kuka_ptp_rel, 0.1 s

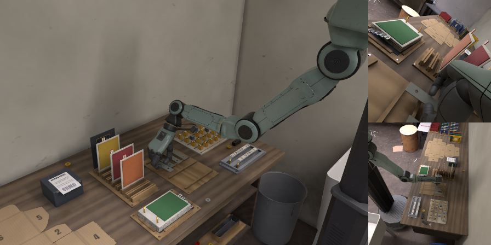R joints -19 31 60 37 -87 -86, 587 306 27, 1 0 -100, -24 97 0, 8, tips 22 36 129, 24 73 130, 8 52 81, -13 49 72. Torso joints 756. Base. Camera -426 928 899, 71 -51 -48, -57 -82 3

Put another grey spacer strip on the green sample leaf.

PTP_REL {A1 -0.42, A2 -2.86, A3 5.16, A4 -0.06, A5 -1.59, A6 2.42}
GRIP(0.0)
